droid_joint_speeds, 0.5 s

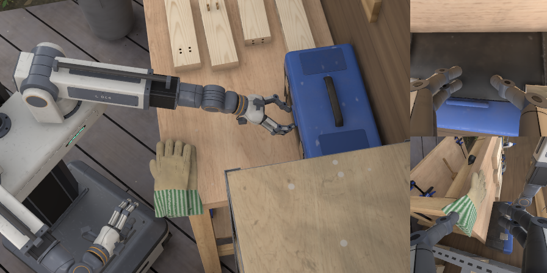R joints 3 72 16 67 -95 -110, 429 36 967, -15 93 -34, -5 34 94, 60, tips 0 -39 145, 12 38 146, -12 38 146. L joints 31 79 55 -13 -18 -75, 622 537 974, 71 52 -48, -59 81 -1, 43, tips 0 27 143, 12 -33 146, -12 -33 147. Torso joints 673. Camera 1050 -245 2496, -34 34 -88, 80 59 -8

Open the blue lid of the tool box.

[0.00, 0.00, 0.000, 0.00, 0.00, 0.00, 0.52, 0.000, 0.000, 0.000, 0.000, 0.000, 0.000, 0.000, 0.000, 0.000, 0.00, 0.00, 0.000, 0.00, 0.00, 0.00, 0.54, 0.000, 0.016, 0.001, 0.000, 0.000, 0.000, 0.000, -0.003, 0.000, 0.000]
